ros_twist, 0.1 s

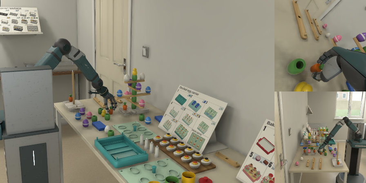R 250 -574 35, -15 -9 -98, 52 -86 0, 35, tips 16 22 124, 22 71 126, 4 72 125. Base. Camera -1670 151 745, 87 -42 -27, -43 -90 3

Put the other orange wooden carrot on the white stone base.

twist: {linear: {x: -0.003, y: 0.001, z: -0.004}, angular: {x: 0.00, y: 0.00, z: 0.00}}
gripper: {position: 0.027}
thumb: {thumb_x: -0.004, thumb_y: 0.013, thumb_z: 0.000}
index: {index_x: 0.000, index_y: -0.023, index_z: 0.000}
middle: {middle_x: 0.000, middle_y: -0.019, middle_z: 0.000}
cmd_vel: {linear: {x: 0.000, y: 0.000}, angular: {z: 0.00}}
